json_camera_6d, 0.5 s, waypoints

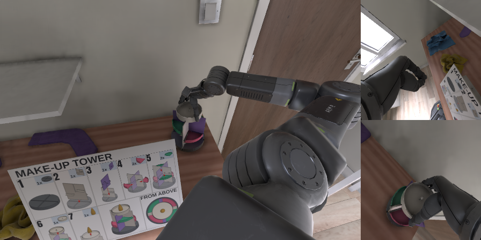R 35 -42 711, -8 73 68, -51 -62 60, 96, tips 14 -17 121, 21 110 122, 4 106 125, -12 102 122, -28 100 105. L -378 121 287, 0 70 72, 93 -25 25, 0, tips 13 -40 123, 23 -47 124, 7 -50 125, -10 -41 61, -21 -40 55. Base. Head -52 45. Camera 674, 0 -70 -71
{"right": {"position": [0.035, -0.042, 0.711], "rotation": [-0.859, 0.295, -0.419, -0.506, -0.618, 0.602], "gripper": 0.096, "thumb": [0.014, -0.017, 0.121], "index": [0.021, 0.110, 0.122], "middle": [0.004, 0.106, 0.125], "ring": [-0.012, 0.102, 0.122], "little": [-0.028, 0.100, 0.105]}, "left": {"position": [-0.378, 0.121, 0.287], "rotation": [-0.356, -0.669, 0.652, 0.935, -0.255, 0.248], "gripper": 0.000, "thumb": [0.013, -0.040, 0.123], "index": [0.023, -0.047, 0.124], "middle": [0.007, -0.050, 0.125], "ring": [-0.010, -0.041, 0.061], "little": [-0.021, -0.040, 0.055]}, "base": [0.000, 0.000, 0.000], "head": [-0.910, 0.790]}

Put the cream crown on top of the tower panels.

{"right": {"position": [0.034, -0.036, 0.715], "rotation": [-0.859, 0.295, -0.419, -0.506, -0.618, 0.602], "gripper": 0.094, "thumb": [0.013, 0.004, 0.125], "index": [0.018, 0.096, 0.127], "middle": [0.006, 0.095, 0.126], "ring": [-0.010, 0.096, 0.123], "little": [-0.028, 0.100, 0.105]}, "left": {"position": [-0.378, 0.122, 0.287], "rotation": [-0.357, -0.671, 0.650, 0.934, -0.256, 0.248], "gripper": 0.000, "thumb": [0.014, -0.044, 0.122], "index": [0.023, -0.049, 0.124], "middle": [0.007, -0.049, 0.125], "ring": [-0.010, -0.041, 0.061], "little": [-0.021, -0.040, 0.055]}, "base": [0.000, 0.000, 0.000], "head": [-0.910, 0.790]}
